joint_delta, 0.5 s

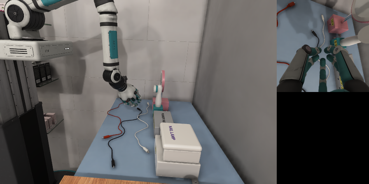R joints -1 59 118 -51 -42 106, 554 140 108, 44 53 -73, 64 -75 -16, 24, tips 0 -20 147, 19 -6 147, 12 16 147, -12 16 147, -19 -6 147. Torso joints 931. Base. Camera 610 -741 467, -4 95 -32, 100 6 4

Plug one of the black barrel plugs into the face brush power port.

R502542369182529625500t500501500i500500500m500500500r500500500l500500500 B500500500
